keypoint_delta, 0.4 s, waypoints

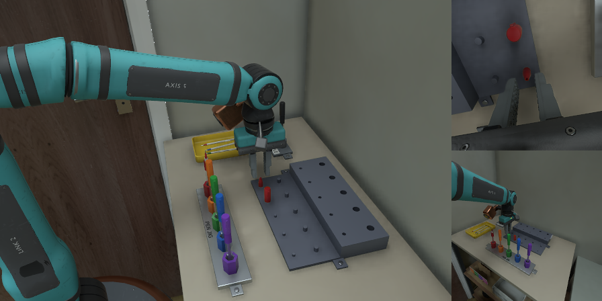R 42 542 709, 0 100 0, -98 0 -20, 22. Camera 597, -4 56 83, 100 8 0

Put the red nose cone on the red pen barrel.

R499532499501500501501500501
